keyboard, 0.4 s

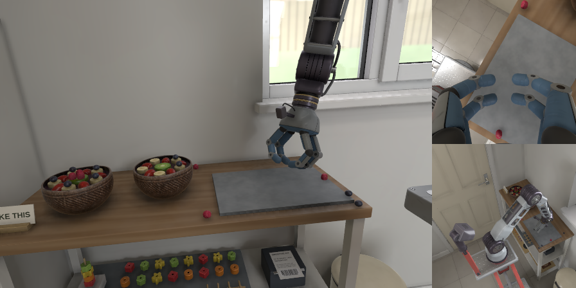R 169 244 577, -28 94 -21, -60 0 80, 24, tips 18 -20 131, 18 20 131, -18 19 131, -18 -20 131. Camera 329, -2 29 96, 100 5 0

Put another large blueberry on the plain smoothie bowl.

> d84 f20 s25
